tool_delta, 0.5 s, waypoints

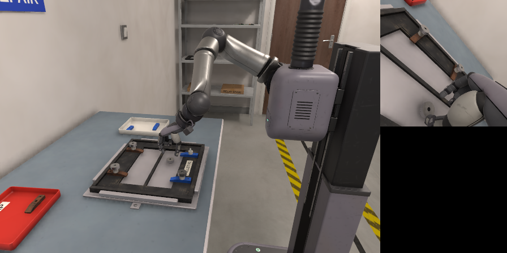R -68 416 751, 0 100 0, -94 0 35, 22, tips 12 15 104, 13 64 105, 5 37 63, -8 34 55. Base. Camera 458, 0 40 92, 100 0 0

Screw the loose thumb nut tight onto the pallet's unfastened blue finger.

R498500528500500500501t500500500i500500500m500500500r500500500
